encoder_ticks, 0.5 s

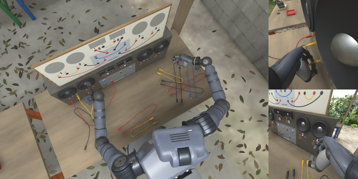R joints 0 50 14 89 101 -62 -25, 509 -405 204, 14 57 -81, 93 21 31, 11, tips 17 29 106, 18 65 108, 6 43 74, -10 40 66, -22 40 59. L joints 30 18 -27 87 -6 -95 122, 627 270 111, 48 -17 -86, 2 -98 20, 0, tips 18 -36 106, 18 -56 109, 7 -45 62, -10 -43 56, -22 -42 51. Torso joints 806. Base. Camera 171 118 1355, 25 -13 -96, -47 -88 0
2047,2620,2210,3062,3193,1343,1759,11,17,29,106,18,65,108,6,43,74,-10,40,66,-22,40,59,2392,2255,1746,3036,1984,964,3431,0,18,-36,106,18,-56,109,7,-45,62,-10,-43,56,-22,-42,51,806,0,0,2048

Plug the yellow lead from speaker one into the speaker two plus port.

2048,2620,2210,3061,3193,1343,1758,11,17,29,107,17,66,108,6,43,74,-10,40,66,-21,39,60,2390,2254,1747,3039,1972,981,3446,0,21,-59,90,25,-32,89,7,-45,62,-10,-43,55,-21,-41,52,806,0,0,2048
